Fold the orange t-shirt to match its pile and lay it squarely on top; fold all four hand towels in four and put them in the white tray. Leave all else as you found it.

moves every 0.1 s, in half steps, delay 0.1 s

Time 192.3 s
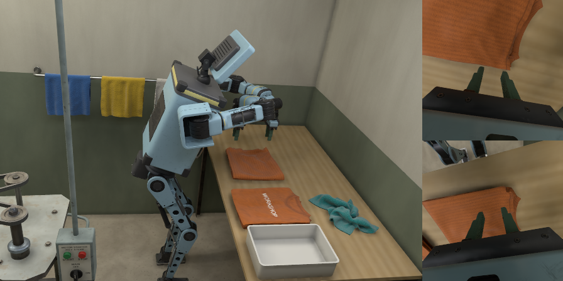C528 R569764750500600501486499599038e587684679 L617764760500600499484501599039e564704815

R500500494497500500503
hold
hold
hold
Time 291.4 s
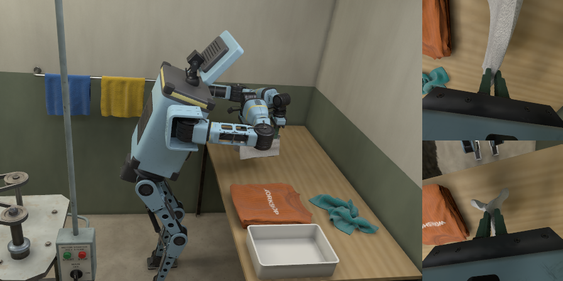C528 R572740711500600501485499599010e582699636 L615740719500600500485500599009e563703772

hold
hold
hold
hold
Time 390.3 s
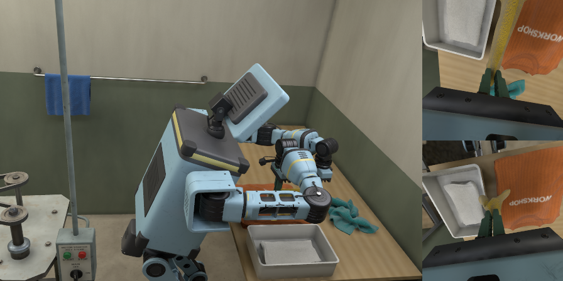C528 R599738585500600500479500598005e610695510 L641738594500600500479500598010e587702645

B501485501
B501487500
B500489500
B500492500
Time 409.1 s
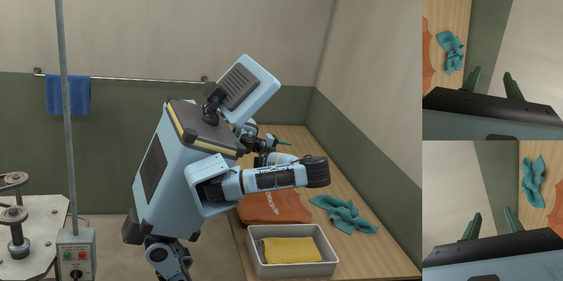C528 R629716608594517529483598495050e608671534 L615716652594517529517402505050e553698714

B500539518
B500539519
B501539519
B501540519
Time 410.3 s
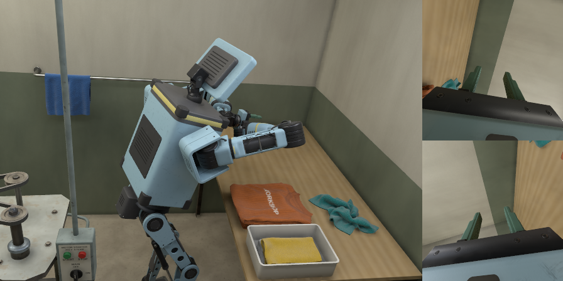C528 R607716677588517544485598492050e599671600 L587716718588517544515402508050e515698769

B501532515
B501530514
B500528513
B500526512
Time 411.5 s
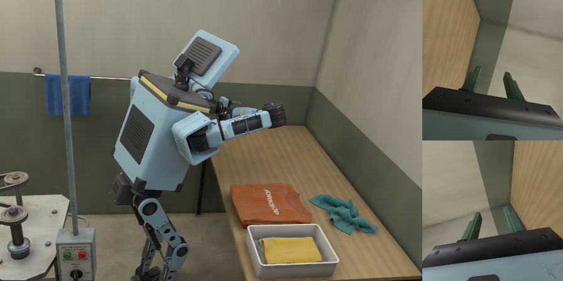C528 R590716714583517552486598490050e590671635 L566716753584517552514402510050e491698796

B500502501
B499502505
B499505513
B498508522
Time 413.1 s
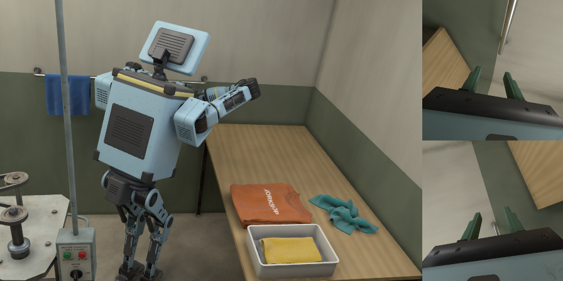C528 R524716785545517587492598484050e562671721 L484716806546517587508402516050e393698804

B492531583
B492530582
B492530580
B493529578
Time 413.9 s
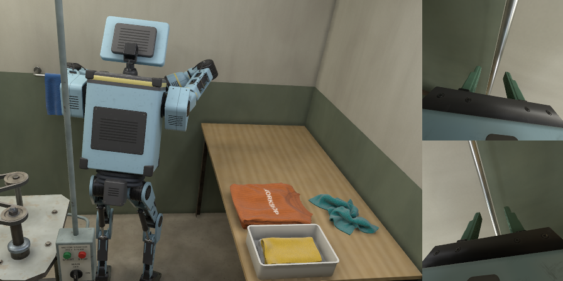C528 R443716812501517598500598483050e507671771 L397716812501517598500402517050e319698769

B496520553
B496517546
B497514539
B498512531
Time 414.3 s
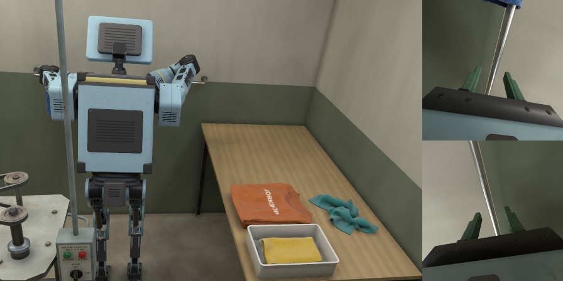C528 R415716812486517597503598483050e486671781 L370716805486517597497402517050e300698752

B498509523
B499505515
B500502507
B500502501
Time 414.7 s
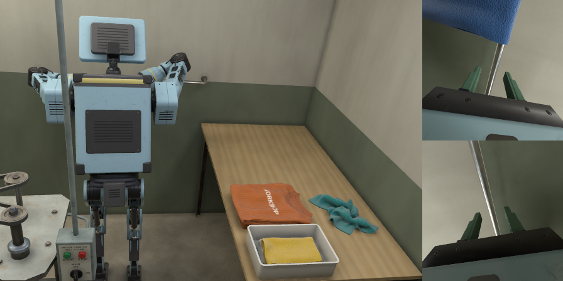C528 R404716810480517596504598483050e479671783 L359716801480517596496402517050e294698746

B500505499
B500509500
B500514500
B500518500
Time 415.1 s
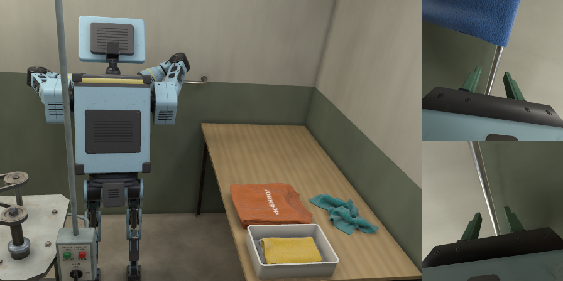C528 R402716810479517596504598483050e475671783 L357716801480517596496402517050e291698745

B500521500
B500524500
B500527500
B500530500
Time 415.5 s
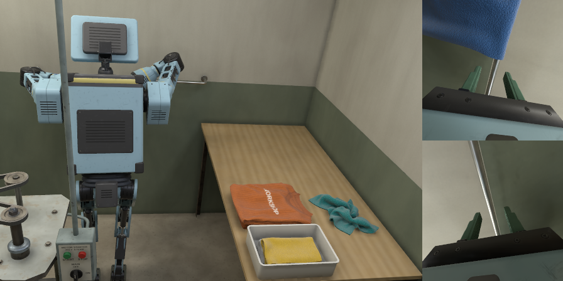C528 R393716808480517596504598483050e465671780 L348716799480517596496402517050e281698743

B500533500
B500535500
B500536500
B500537500
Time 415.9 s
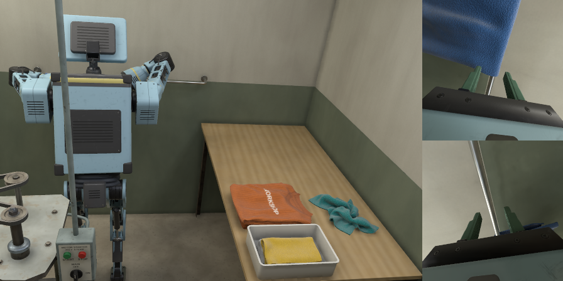C528 R378716805480517596504598483050e451671777 L333716796480517596496402517050e266698740

B500538500
B500538500
B500538500
B500538500
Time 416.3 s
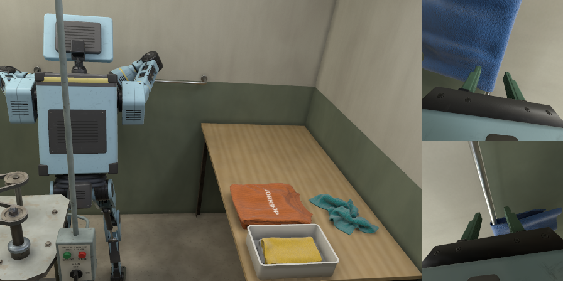C528 R362716802480517596504598483050e435671774 L317716792480517596496402517050e250698737

B500537500
B500535500
B500534500
B500532500
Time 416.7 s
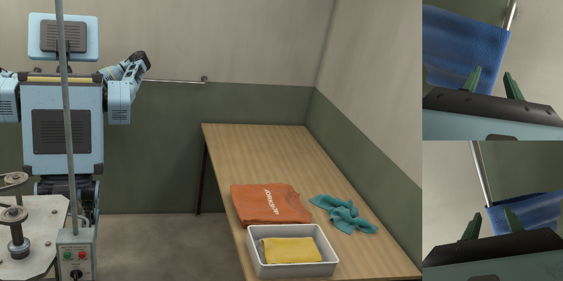C528 R346716798480517596504598483050e419671771 L301716789480517596496402517050e235698733

B500529500
B500525500
B500522500
B500519500
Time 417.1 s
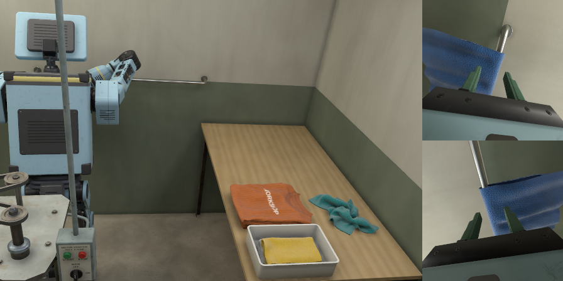C528 R334716796480517596504598483050e408671768 L290716787480517596496402517050e224698731

B500516500
B500512500
B500508500
hold
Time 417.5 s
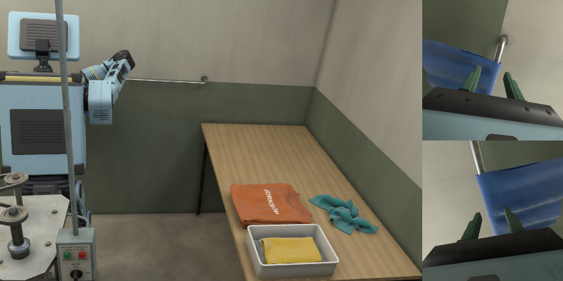C528 R328716795480517596504598483050e403671767 L283716785480517596496402517050e218698730

hold
hold
hold
hold
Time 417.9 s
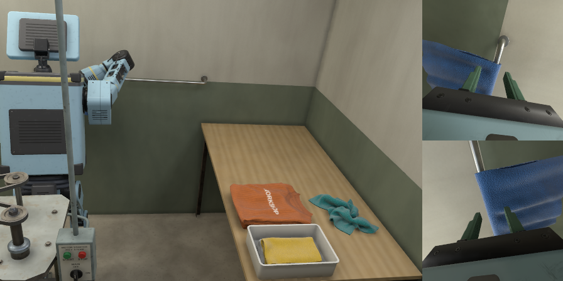C528 R328716795480517596504598483050e403671767 L284716785480517596496402517050e218698730

R506502503503500500500 L506502503503500500500
R514502505504502501500 L514502508506502500500
R521504510509502503500 L521504515509502503500
R523504514511502503497 L523504519511502503497
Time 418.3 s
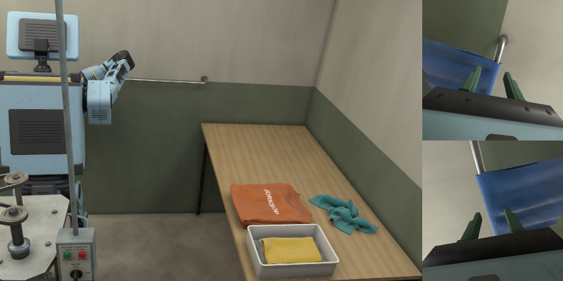C528 R330716795480515597503599485050e405672767 L285716786481515597496401514050e221699732

R524504518511504503500 L522504524511504503500
R522502521513504504500 L519502527511504503500
R516502524514504503500 L517502528514504503500
R510500527514504503500 L513500529514504503500
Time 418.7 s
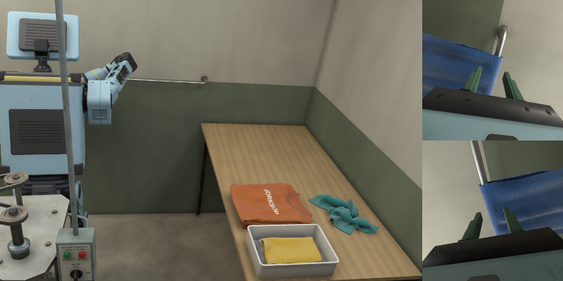C528 R335717799482505598501600495047e407675768 L290717792482505598499400505047e224701734

R505498527514504503500 L505500530514504503500e507498504
R500498525514502503497 L499498530514502503497
R495498528511500503500e509528506 L496496533513502501500
R494496533511500503500e514538505 L496496533510502501500
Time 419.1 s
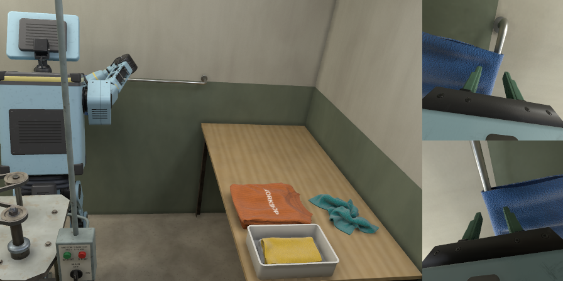C528 R336717805484494599499600506044e407679769 L291717798484494599501400494044e226701735

R496496530510500501500e509532503 L496498527509500503500
R496496521507500501500e504520501 L498498520507500501500
R497500511504500501500e501512501 L497500511
Re501506501
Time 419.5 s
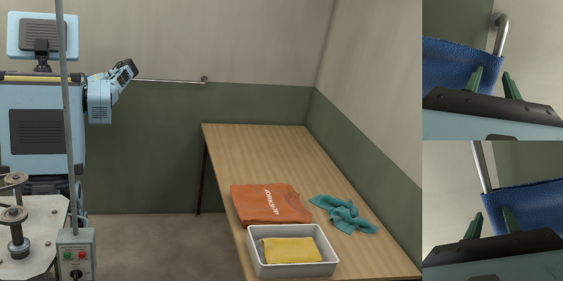C528 R335716811485488598498599512044e408684769 L290716804485488598502401488044e226701735

hold
hold
hold
hold
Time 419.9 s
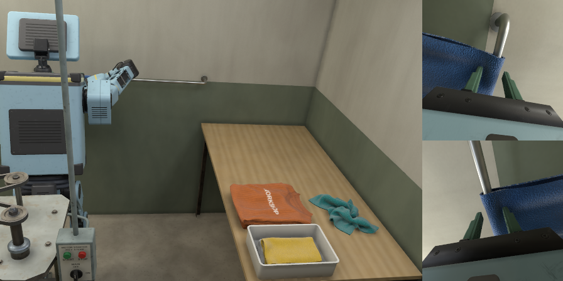C528 R335716811485488598498599512044e409684769 L290716804485488598502401488044e226701735

hold
R500500500500500500497 L500500500500500500497
hold
R500500500500500500497 L500500500500500500497
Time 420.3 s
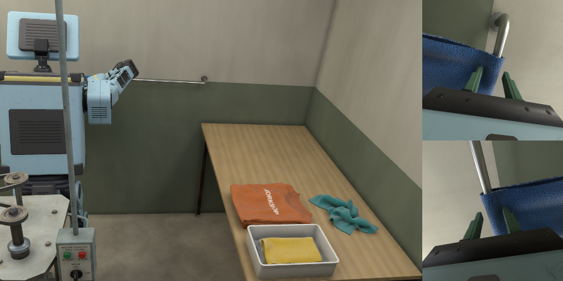C528 R335716811485488598498599512041e409684769 L290716804485488598502401489041e226701735

L500500500500500500497
R500500500500500500497
L500500500500500500497
hold
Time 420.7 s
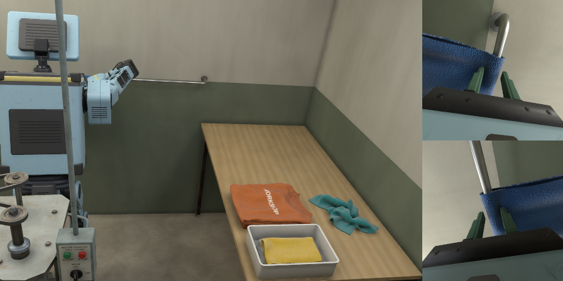C528 R335716811485488598498599512035e409684769 L290716804485488598502401489035e226701735

hold
R500500500500500500497 L500500500500500500497
hold
R500500500500500500497 L500500500500500500497
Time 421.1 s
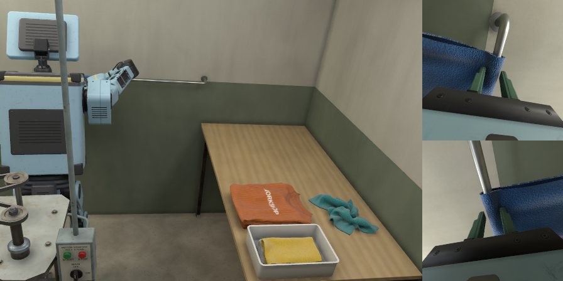C528 R335716811485488598498599512032e409684769 L290716804485488598502401489032e226701735

hold
R500500500500500500496 L500500500501500501497
hold
L500500500500500500497
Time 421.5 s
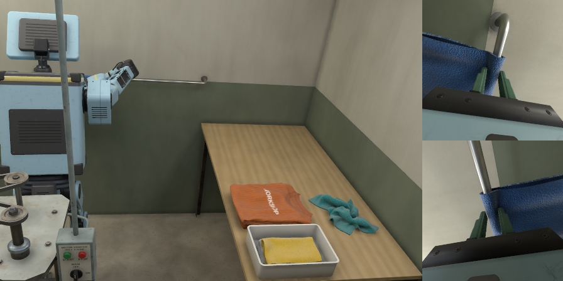C528 R335716811485488598498599512026e409684769 L290716804485488598502401488027e226702735

hold
R500498500500500500497 L500500500500500500497
hold
R500498500500500500497 L500500500500500500497
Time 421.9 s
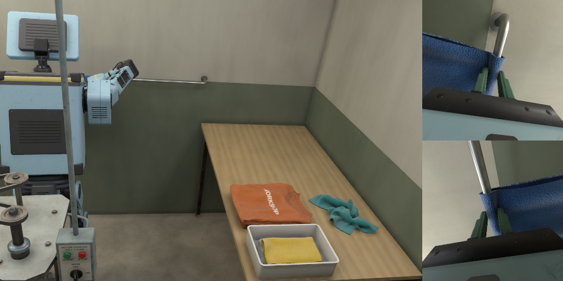C528 R335716811485488598498599512024e409684769 L290716804485488598502401488023e226702735

hold
R500498500501500501497 L500500500500500500497
hold
R500498500501500501497 L500500500500500500497
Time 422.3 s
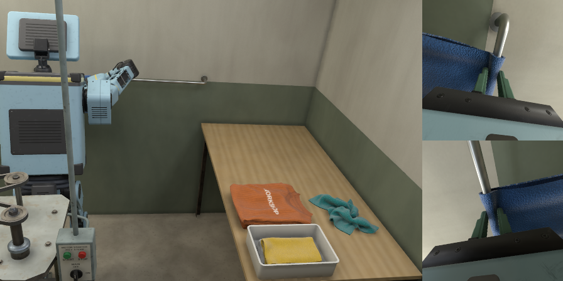C528 R335717811485488598498599511021e409684769 L290716804485488598502401488022e226702735

hold
R500496500501500499497
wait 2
R501498501501500501497
L500500500501500499497
hold
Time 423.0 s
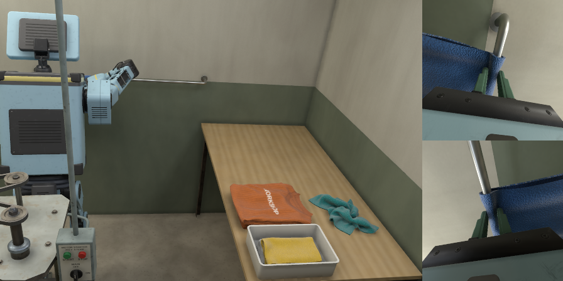C528 R335717811484489598498599511021e409684769 L290716804485488598502401488022e226702735

L499500501500500500500
hold
hold
R499496501501502501497
hold
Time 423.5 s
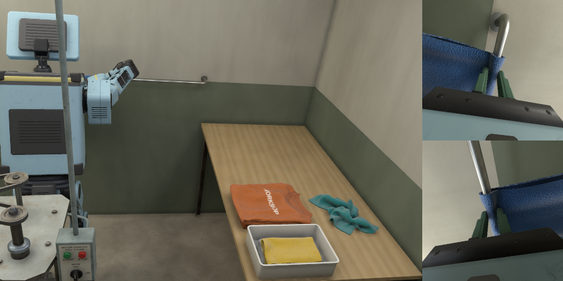C528 R335717811485489598498599511021e409684769 L290716804485488598502401488022e226702735

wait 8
L500500500500500500497
hold
hold
hold
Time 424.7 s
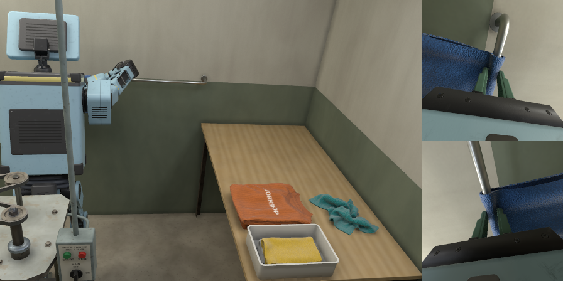C528 R335717811485489598498599511021e408684769 L290716804485488598502401488021e226702735

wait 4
R500498500503500500505 L500500500500500500495
Re510514501
R500496497501500501505 L500500497500500500505
R500496497e508514500 L500500497
R500496500503500500505e508510500 L499500499500500500505
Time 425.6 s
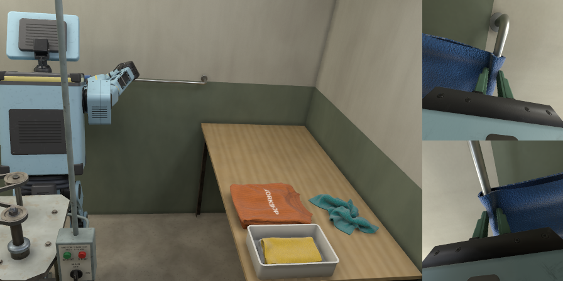C528 R335717810485489598498599511018e410687769 L290717803485488598502401488018e226702735

R500498500503500500505 L500500500500500500505
R500498500501500501505 L500500500500500500505
R499498501500500500505 L499498501500500500505
R500500503500500500505 L499498501500500500505
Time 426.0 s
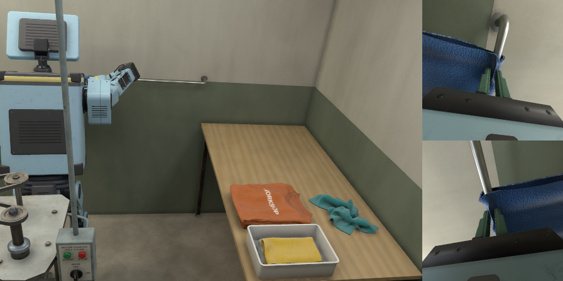C528 R335716809485488598498599512009e410688769 L290717802485488598502401489010e226702735

R501502501500500500505 L499498501501500499505
R501504501500500500505 L499500501501498499505
R501506501499500499505 L500500500501498501505
R501504499499500499505 L500500500501500501505
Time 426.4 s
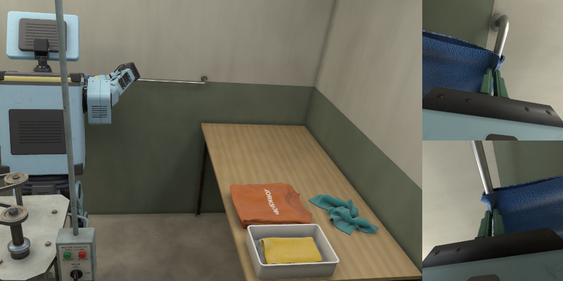C528 R335716809485487598498599512005e410688769 L290717802484488598502401488006e226702735

L500500497
R500502497
L500500497
R501500496 L500500497
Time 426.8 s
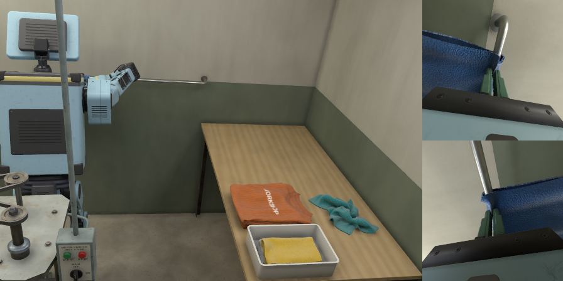C528 R335717808485488598498599512005e410688769 L290717801485487598502401488006e226702735

R501500496 L501500496
L501500496500500500505
R500500497
R500500494 L500500497
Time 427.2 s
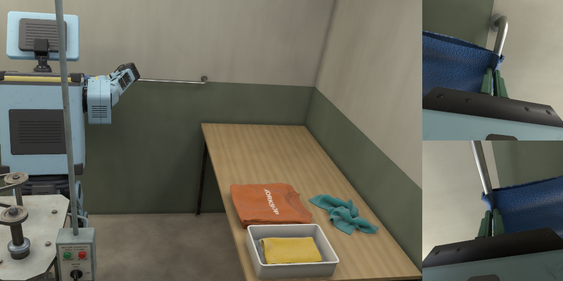C528 R336717808485488598498599512005e411688769 L290717800485488598502401488006e226703735

R500500494 L501500496
R501500496 L500500494
R501500496 L501500496
R501502496 L501500496
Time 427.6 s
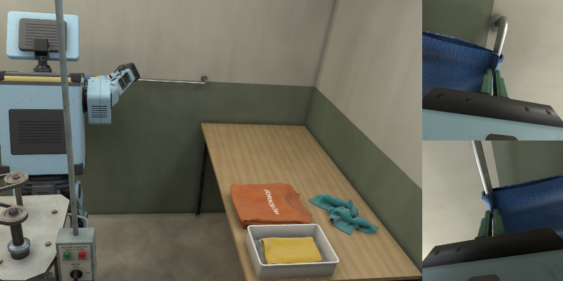C528 R336717807485488598498599512005e411688769 L290717799485488598502401488006e226703735

R501502496 L501500496
R500500497 L501500496
R500500497 L500500497
hold
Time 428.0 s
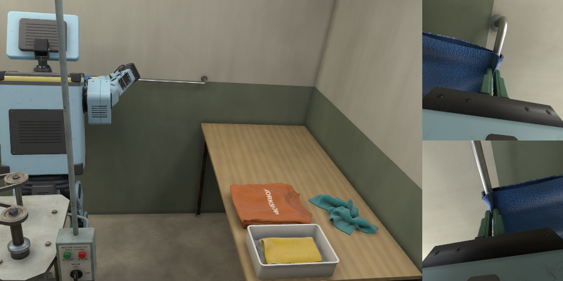C528 R336717806485488598498599512005e410689769 L290717799485488598502401488006e226703735

hold
hold
hold
hold
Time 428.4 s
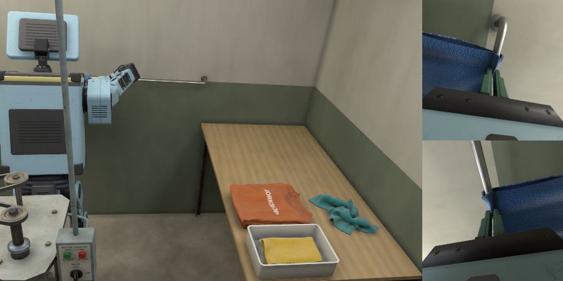C528 R336717806485488598498599512005e410689769 L290717799485488598502401488006e226703735

R501490496497500500490 L501490496497500500490
R501478493496500499500 L501480493494500500500
R503468491493500499500e510470493 L501468490493500499500e496472499
R503462491491500497500 L503462489491500497500
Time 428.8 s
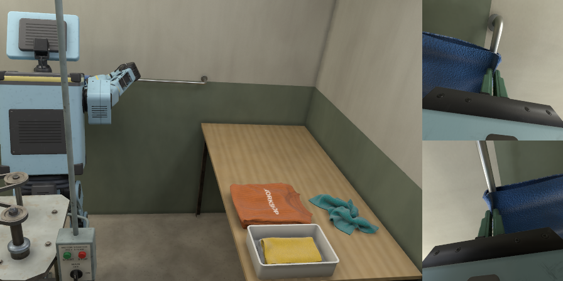C528 R336713805485491598499600509004e412685769 L291713797485491598502400491005e225700734

R501452490489500497500 L503452491489500497500
R503448491487500499500 L501446493487500499500
R501442493486500497500 L500442494487500499500
R501442496486500497500e517454483 L501442496486500497500e497456494
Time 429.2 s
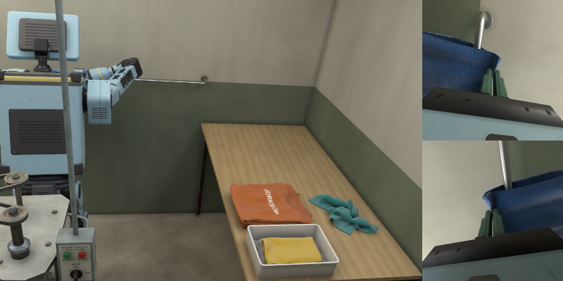C528 R336702803485501599500600499004e416678766 L291702796485500599500400500005e224693734

R500442497486500497500e518452481 L501440496486500497500
R500442497486500497500e518456481 L501440496484500499500
R501442499486500497500 L500442497484500499500
R501440499487500496500 L500440500486498497500
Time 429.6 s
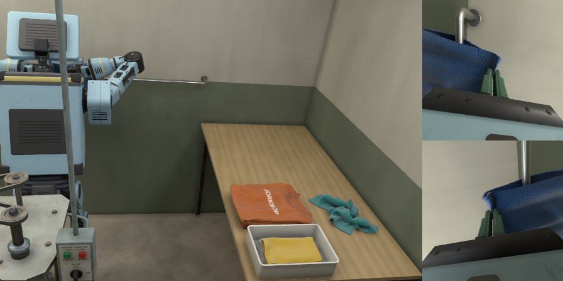C528 R337689802485512598501599488004e419668762 L291689795485512598498401512005e223683732

R500440497484500496500 L501440499486498497500
R500442497484500496500 L501440496486500497500
R501442496486500497500 L500440494486500497500
R501442496486500497500e504464479 L500440494486500497500e508458491
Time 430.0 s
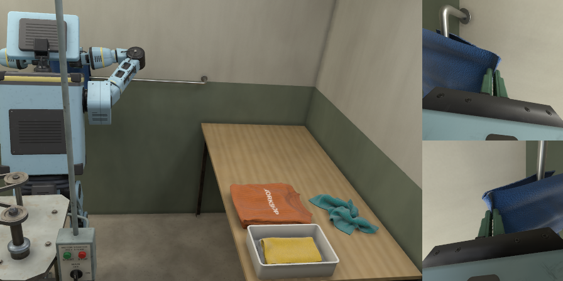C528 R337676801485523596504597477004e421662758 L291676794485523596496403522005e225676731

R503440494486500497500 L503440494487500499500e510454490
R503440491489500497500 L501440493487500499500e510458490
R501442490489502497500 L501442490487500499500e514464494
R501444490487502499500 L503444489487500499500
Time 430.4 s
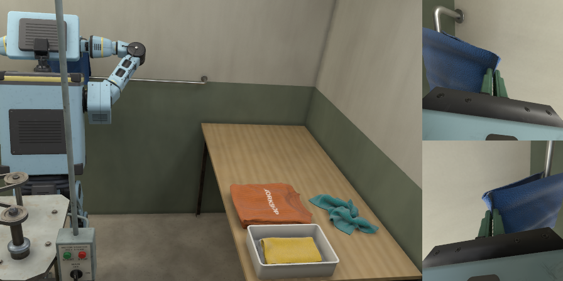C528 R337663799485532594505595468004e421654754 L292663792486532594495405532005e227667729

R501452490489500497500 L501452490487500499500
R503456489491500497500 L501454490490500499500
R503468491491500497500 L503466491493500499500
R500474494493500499500 L501476493496498499500
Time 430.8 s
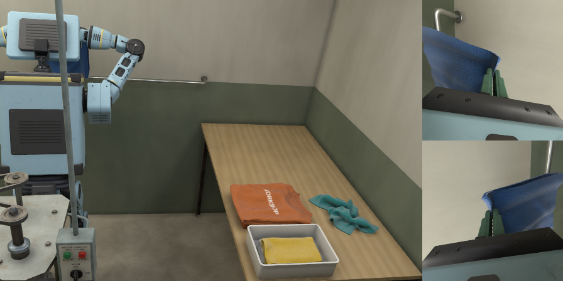C528 R337654797486539591506592461004e420650751 L292654790486540591494408539005e230661728

R500486497 L500486497
hold
hold
hold
